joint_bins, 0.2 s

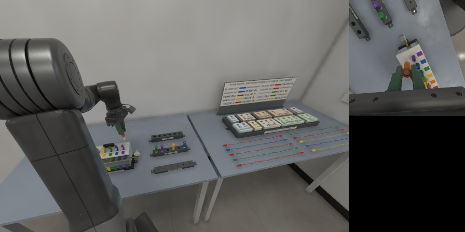R joints 18 22 86 -1 71 -56, 458 -205 248, 1 -2 -100, -61 79 -2, 18. Torso joints 431. Base. Camera -103 -60 691, 62 -55 -56, -67 -74 0

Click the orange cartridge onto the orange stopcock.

106 127 126 128 131 150 0 128 128 128 128
